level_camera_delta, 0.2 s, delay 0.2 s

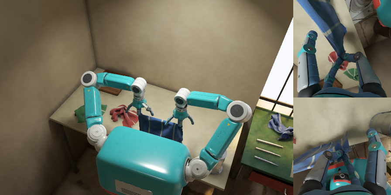R 184 1192 979, 1 100 0, 7 0 -100, 0, tips 0 -6 123, 75 0 122, 0 6 124, -76 0 122. L -41 1192 1059, 0 100 -1, -14 -1 -99, 0, tips 0 7 121, 76 0 122, 0 -4 119, -75 0 122. Base. Camera 1460, 0 71 71, 100 0 0

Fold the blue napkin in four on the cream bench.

R513529539500500500501t500522484i500500500m500468472r500500500 L513530538500500500500t500484489i500500500m500522483r500500500 B500500500
